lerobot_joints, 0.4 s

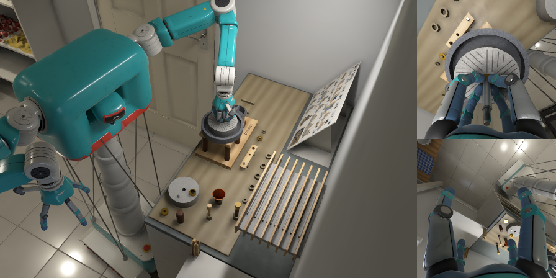R joints 65 91 -38 124 -67 104 144, 327 -361 372, 0 0 -100, 0 100 0, 126, tips 0 -73 123, 72 0 123, 0 72 123, -72 0 123. L joints 92 80 -100 123 -85 67 -22, 379 315 208, 1 0 -100, 17 -98 1, 13, tips 0 13 122, 14 0 123, 0 -14 122, -15 0 123. Torso joints 591. Base. Camera 952 -543 1279, -39 52 -76, 79 61 1
{"right_j1.pos": 65.5, "right_j2.pos": 91.4, "right_j3.pos": -37.6, "right_j4.pos": 124.0, "right_j5.pos": -67.2, "right_j6.pos": 103.8, "right_j7.pos": 143.6, "right_grip.pos": 100, "right_thumb_x.pos": 0.0, "right_thumb_y.pos": -72.6, "right_thumb_z.pos": 123.2, "right_index_x.pos": 72.4, "right_index_y.pos": 0.0, "right_index_z.pos": 123.3, "right_middle_x.pos": 0.0, "right_middle_y.pos": 72.4, "right_middle_z.pos": 123.3, "right_ring_x.pos": -72.4, "right_ring_y.pos": 0.0, "right_ring_z.pos": 123.3, "left_j1.pos": 92.3, "left_j2.pos": 79.8, "left_j3.pos": -100.1, "left_j4.pos": 122.8, "left_j5.pos": -84.9, "left_j6.pos": 67.3, "left_j7.pos": -21.8, "left_grip.pos": 11, "left_thumb_x.pos": 0.0, "left_thumb_y.pos": 12.9, "left_thumb_z.pos": 122.1, "left_index_x.pos": 13.9, "left_index_y.pos": 0.0, "left_index_z.pos": 122.6, "left_middle_x.pos": 0.0, "left_middle_y.pos": -13.9, "left_middle_z.pos": 122.3, "left_ring_x.pos": -14.8, "left_ring_y.pos": 0.0, "left_ring_z.pos": 122.5, "t1.pos": 591.0, "forward.pos": 0.0, "left.pos": 0.0, "turn_left.pos": 0.0}

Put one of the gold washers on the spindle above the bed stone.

{"right_j1.pos": 65.5, "right_j2.pos": 91.3, "right_j3.pos": -37.6, "right_j4.pos": 124.0, "right_j5.pos": -67.2, "right_j6.pos": 103.8, "right_j7.pos": 143.6, "right_grip.pos": 100, "right_thumb_x.pos": 0.0, "right_thumb_y.pos": -72.5, "right_thumb_z.pos": 123.2, "right_index_x.pos": 72.3, "right_index_y.pos": 0.0, "right_index_z.pos": 123.3, "right_middle_x.pos": 0.0, "right_middle_y.pos": 72.3, "right_middle_z.pos": 123.3, "right_ring_x.pos": -72.3, "right_ring_y.pos": 0.0, "right_ring_z.pos": 123.3, "left_j1.pos": 92.2, "left_j2.pos": 79.7, "left_j3.pos": -100.1, "left_j4.pos": 122.7, "left_j5.pos": -84.9, "left_j6.pos": 67.3, "left_j7.pos": -21.9, "left_grip.pos": 9, "left_thumb_x.pos": 0.0, "left_thumb_y.pos": 13.9, "left_thumb_z.pos": 122.6, "left_index_x.pos": 13.4, "left_index_y.pos": 0.0, "left_index_z.pos": 122.1, "left_middle_x.pos": 0.0, "left_middle_y.pos": -13.9, "left_middle_z.pos": 121.8, "left_ring_x.pos": -13.8, "left_ring_y.pos": 0.0, "left_ring_z.pos": 122.1, "t1.pos": 590.9, "forward.pos": 0.0, "left.pos": 0.0, "turn_left.pos": 0.0}
